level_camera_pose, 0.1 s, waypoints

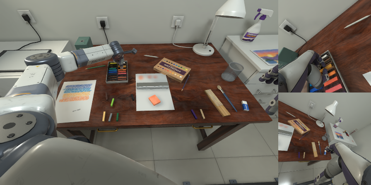R 337 245 196, 0 100 0, 47 0 88, 96, tips 15 -12 123, 21 106 124, 4 106 125, -13 107 122, -28 104 102. L -122 551 678, 0 100 0, 13 0 -99, 0, tips 18 -35 107, 19 -55 108, 7 -44 67, -10 -41 60, -22 -41 54. Base. Camera 1325, 0 78 63, 100 0 0
R584561299500600500547500588096t500500500i500500500m500500500r500500500l500500500 L470638419500600500513500401000t500500500i500500500m500500500r500500500l500500500 B500500500

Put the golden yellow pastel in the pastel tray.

L470641420500600502510502401000t500497498i501502498
